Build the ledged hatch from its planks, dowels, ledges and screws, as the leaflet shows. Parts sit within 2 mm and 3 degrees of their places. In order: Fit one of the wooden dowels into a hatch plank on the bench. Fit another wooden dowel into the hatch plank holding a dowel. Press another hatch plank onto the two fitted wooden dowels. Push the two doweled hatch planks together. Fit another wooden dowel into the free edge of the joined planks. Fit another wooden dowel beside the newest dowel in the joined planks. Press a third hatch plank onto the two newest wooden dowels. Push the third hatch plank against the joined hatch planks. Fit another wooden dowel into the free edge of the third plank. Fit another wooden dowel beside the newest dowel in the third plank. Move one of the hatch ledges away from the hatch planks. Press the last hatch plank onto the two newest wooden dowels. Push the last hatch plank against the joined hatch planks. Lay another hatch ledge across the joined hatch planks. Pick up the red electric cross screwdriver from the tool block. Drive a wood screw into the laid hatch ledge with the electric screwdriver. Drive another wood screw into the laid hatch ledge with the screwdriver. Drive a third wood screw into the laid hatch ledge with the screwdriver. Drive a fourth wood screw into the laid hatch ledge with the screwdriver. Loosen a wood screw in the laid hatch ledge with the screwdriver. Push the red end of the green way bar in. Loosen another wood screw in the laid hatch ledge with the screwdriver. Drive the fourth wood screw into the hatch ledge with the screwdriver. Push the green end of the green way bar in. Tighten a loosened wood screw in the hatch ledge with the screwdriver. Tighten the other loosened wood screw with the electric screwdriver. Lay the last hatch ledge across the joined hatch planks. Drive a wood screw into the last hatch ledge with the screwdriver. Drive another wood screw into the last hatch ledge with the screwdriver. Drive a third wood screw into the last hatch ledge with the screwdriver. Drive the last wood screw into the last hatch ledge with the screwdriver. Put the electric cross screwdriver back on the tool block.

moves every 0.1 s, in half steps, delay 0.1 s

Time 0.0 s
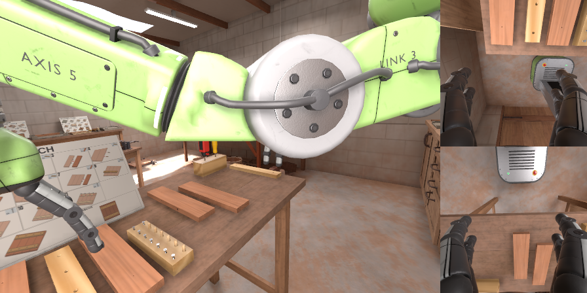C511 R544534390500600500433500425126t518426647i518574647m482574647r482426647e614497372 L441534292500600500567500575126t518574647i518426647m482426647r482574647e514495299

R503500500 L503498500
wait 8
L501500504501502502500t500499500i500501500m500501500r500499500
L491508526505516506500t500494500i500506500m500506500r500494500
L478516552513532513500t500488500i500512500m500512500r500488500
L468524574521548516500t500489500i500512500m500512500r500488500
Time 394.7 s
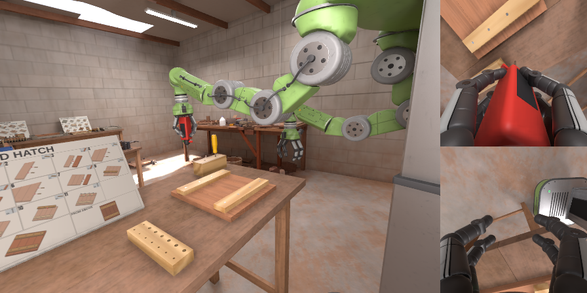C511 R589567499500600500545500411063t519461646i518540646m482539646r482461646e635525440 L460529486504600503402505481017t522515644i518482645m482484645r482518645e509487430

B500500457
B500500472
B500500487
hold
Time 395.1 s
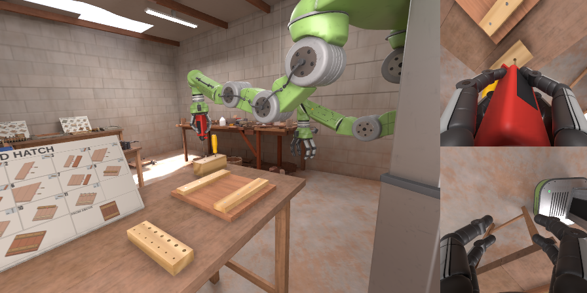C511 R605567502500600500533500406063t519461646i518540646m482539646r482461646e643525437 L476529506504600503400504494017t522515644i518482645m482484645r482518645e517487444

hold
hold
hold
hold
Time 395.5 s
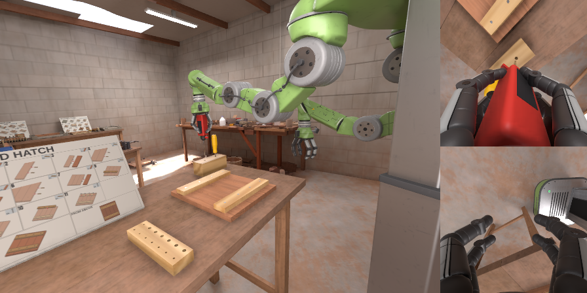C511 R605567501500600500533500406063t519461646i518540646m482539646r482461646e642525437 L475529505504600503400505494017t522515644i518482645m482484645r482518645e517487444

L503506497
L502516493
L501522492500498500500
L501518494
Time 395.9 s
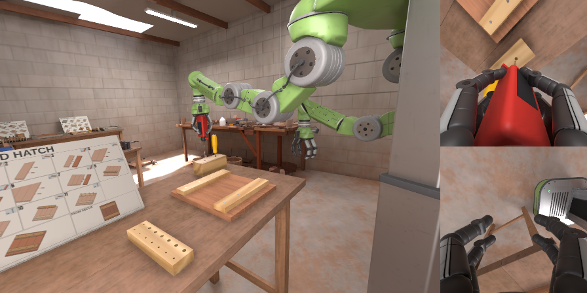C511 R605567501500600500533500406063t519461646i518540646m482539646r482461646e642525437 L475531505504600503400505494017t522515644i518482645m482484645r482518645e517489443

L503514497
L503514497
L503522497
L503530497
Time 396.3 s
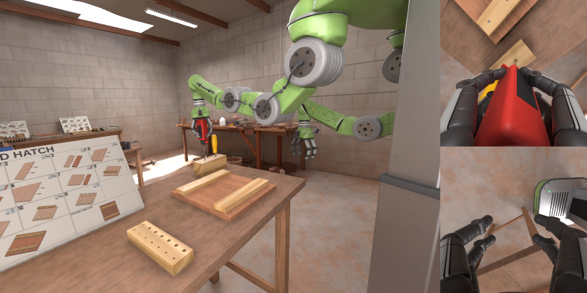C511 R605567501500600500533500406063t519461646i518540646m482539646r482461646e642525437 L475535505504600503400505493017t522515644i518482645m482484645r482518645e517492443

L503538497
L503546497
L503544497
L503534497
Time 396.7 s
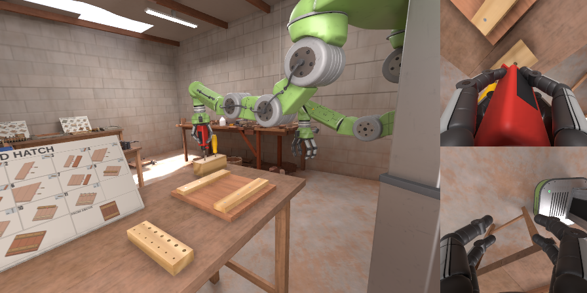C511 R605567501500600500533500406063t519461646i518540646m482539646r482461646e642525437 L475545505505600503400505493017t522515644i518482645m482484645r482518645e517500442

L503522497
L503514497
hold
hold
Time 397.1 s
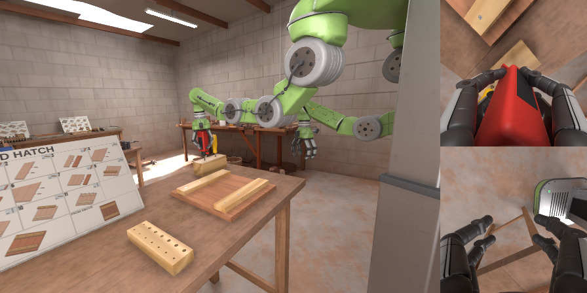C511 R605567501500600500533500406063t519461646i518540646m482539646r482461646e642525437 L475550505504600503400505493017t522515644i518482645m482484645r482518645e518503442

hold
hold
hold
L503494497
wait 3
L503496497t498484493i500525489m500524488r500476489
Lt500499500i500501500m500501500r500499500
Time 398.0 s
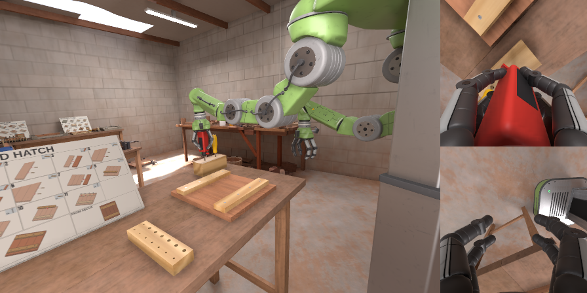C511 R605567501500600500533500406063t519461646i518540646m482539646r482461646e642525437 L475550505504600503400505493017t522515644i518482645m482484645r482518645e518503442

Lt500501500i500499500m500499500r500501500
L503496497t500501500i500499500m500499500r500501500
Lt500501499i500499499m500499499r500501499
Lt499502500i500498500m500498500r500502500
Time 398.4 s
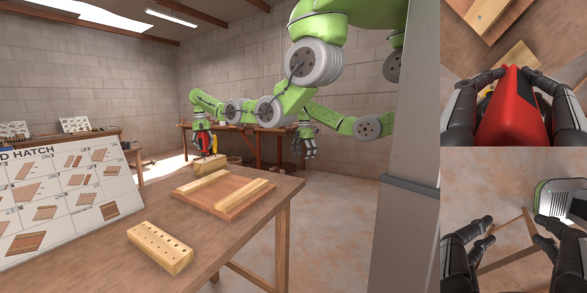C511 R605567501500600500533500406063t519461646i518540646m482539646r482461646e642525437 L475550505504600503400505493023t522518645i518479646m482482646r482520645e518503442

Lt498510500i500491500m500489500r500509500
Lt498517501i500485501m500482501r500516501
Lt497515501i500488501r500513501
Lt498507501i500494501m500492501r500506501
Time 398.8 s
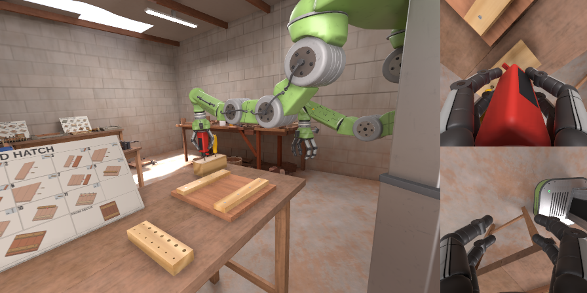C511 R605567501500600500533500406063t519461646i518540646m482539646r482461646e642525437 L475550505504600503400505493040t521528645i518472646m482473646r482528646e518503442

Lt498500501i500499500m500499500
hold
L503484497
L503458497
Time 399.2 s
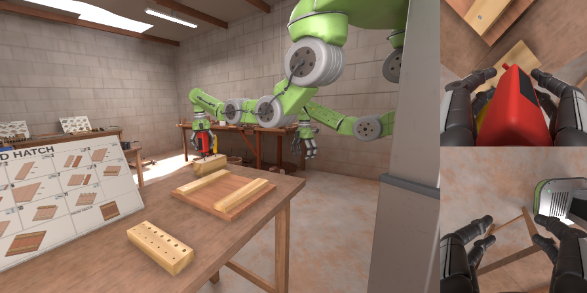C511 R605567501500600500533500406063t519461646i518540646m482539646r482461646e642525437 L475549505504600503400505493052t518534647i518466647m482466646r482534647e518502442

L503426497
L503402497
L503386497
L503382497
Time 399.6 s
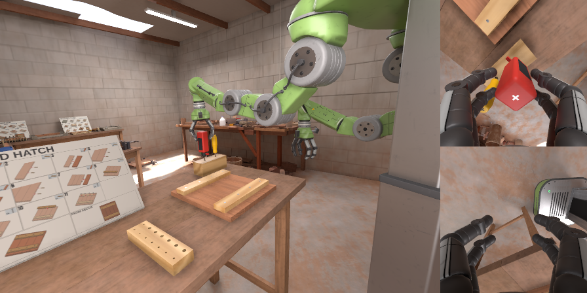C511 R605567501500600500533500406063t519461646i518540646m482539646r482461646e642525437 L475531505504600503400504493051t518534647i518466647m482466646r482534647e517490443

L503392497
L503410497
L502436499
L503470497
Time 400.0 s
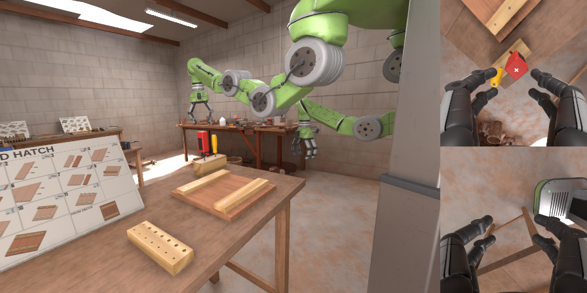C511 R605567501500600500533500406063t519461646i518540646m482539646r482461646e642525437 L475512505504600503400504493051t518534647i518466647m482466646r482534647e516475444

L503492497
hold
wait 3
L503500497
hold
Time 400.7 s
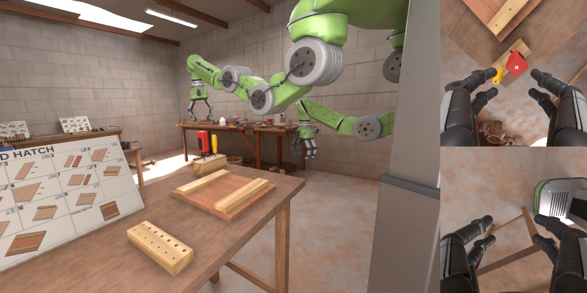C511 R605567501500600500533500406063t519461646i518540646m482539646r482461646e642525437 L475512505504600503400505493051t518534647i518466647m482466646r482534647e516474444

hold
hold
hold
hold
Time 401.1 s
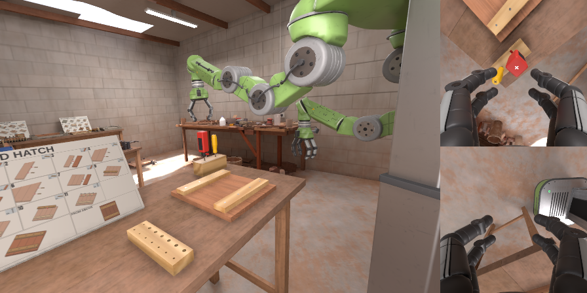C511 R605567501500600500533500406063t519461646i518540646m482539646r482461646e642525437 L475512505504600503400505493051t518534647i518466647m482466646r482534647e516474444

hold
hold
hold
hold
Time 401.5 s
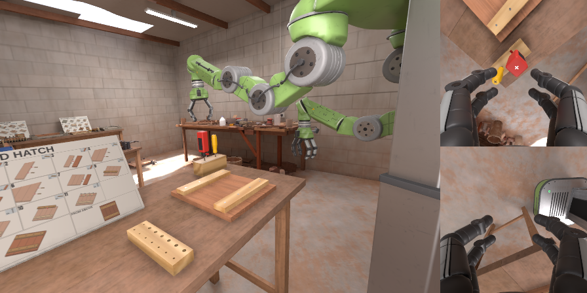C511 R605567501500600500533500406063t519461646i518540646m482539646r482461646e642525437 L475512505504600503400505493051t518534647i518466647m482466646r482534647e516474444

hold
hold
hold
hold
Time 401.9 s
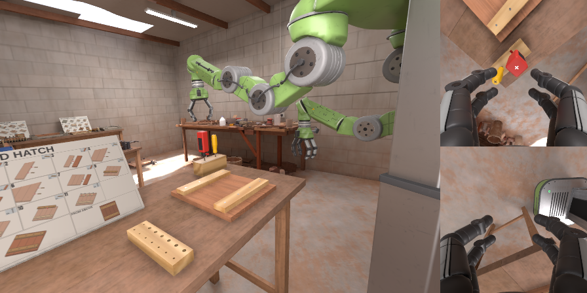C511 R605567501500600500533500406063t519461646i518540646m482539646r482461646e642525437 L475512505504600503400505493051t518534647i518466647m482466646r482534647e516474444

done
